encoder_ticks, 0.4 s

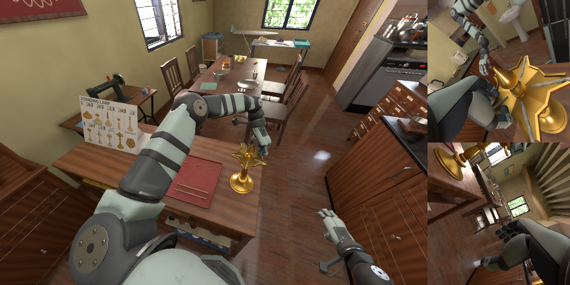R joints 114 55 12 128 -34 38 -108, 466 -218 950, 43 -1 -90, 78 50 37, 52, tips 13 7 104, 18 71 105, 4 71 105, -11 72 102. L joints 114 12 32 56 -2 -78 -99, 552 104 1077, -11 5 -99, 36 93 1, 13, tips 15 -20 90, 15 -56 90, 5 -36 62, -8 -34 55. Torso joints 814. Base. Head 33 46. Camera 122 43 1548, 58 37 -72, 54 -84 0
3339,2674,2186,3508,1663,2479,824,52,13,7,104,18,71,105,4,71,105,-11,72,102,3348,2187,2409,2690,2030,1159,922,13,15,-20,90,15,-56,90,5,-36,62,-8,-34,55,814,0,0,2048,2419,2571

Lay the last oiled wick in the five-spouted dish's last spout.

3340,2674,2186,3508,1664,2479,824,52,13,7,104,18,71,105,4,71,105,-11,71,102,3347,2185,2409,2686,2030,1156,924,7,14,-26,89,15,-52,90,5,-37,57,-8,-34,52,814,0,0,2048,2419,2571
